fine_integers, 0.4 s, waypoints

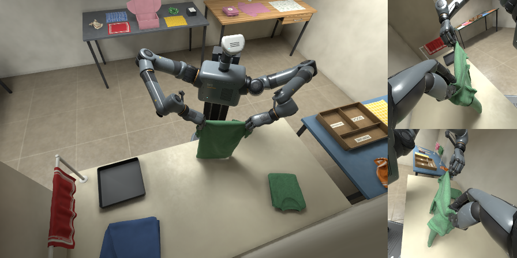R 421 -83 406, -22 13 -97, 17 98 9, 0, tips 18 47 120, 25 61 125, 6 59 124, -13 54 121. L 372 200 406, -16 -20 -97, -49 87 -10, 0, tips 16 -46 120, 25 -59 125, 6 -59 125, -13 -53 121. Base. Camera 1076 -12 1252, -58 -9 -81, -20 98 4
42129,-8296,40636,-2368,-28938,-1608,0,1773,4724,11980,2479,6129,12483,560,5921,12429,-1319,5405,12126,37219,20039,40625,7339,-28379,2240,0,1563,-4633,12014,2462,-5947,12462,560,-5905,12462,-1305,-5255,12136,0,0,0

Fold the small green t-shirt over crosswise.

45125,-7654,36841,-2324,-29276,-1861,0,2228,7394,10372,2279,3817,11450,560,4778,11880,-1328,5399,12128,40175,20558,36923,7394,-28783,2381,0,2205,-7393,10415,2264,-3568,11363,560,-4768,11920,-1318,-5290,12137,-3,0,-1
